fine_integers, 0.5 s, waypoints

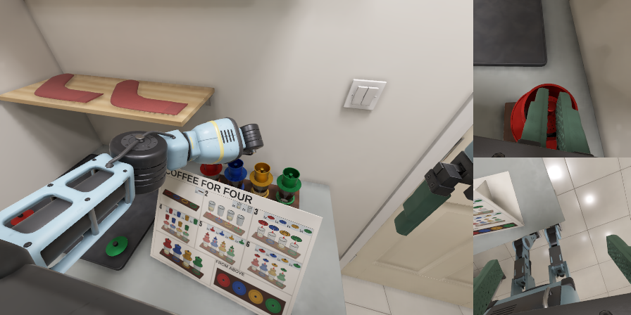R 300 -197 414, 0 0 -100, -14 -99 0, 110. L 645 262 161, 19 75 -64, 97 -24 0, 10. Base. Head 15 40. Camera 136 22 619, 74 20 -64, 26 -97 0
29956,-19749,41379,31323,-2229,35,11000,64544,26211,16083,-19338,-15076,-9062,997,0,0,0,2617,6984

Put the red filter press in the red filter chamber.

29960,-19765,41379,31324,-2228,35,11000,64560,26230,14867,-19340,-15081,-9086,38,-13,-13,-3,2587,6977
